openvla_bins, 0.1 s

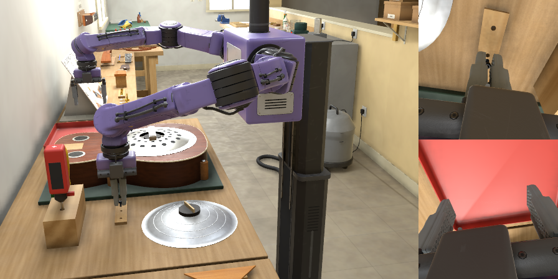R -451 -147 1723, 2 95 33, -99 7 -15, 94. L -229 154 1168, 2 95 33, -99 7 -15, 8. Base. Camera 552, -2 -95 -32

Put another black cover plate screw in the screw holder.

128 128 128 128 128 128 255 128 130 129 128 128 128 0 128 128 128
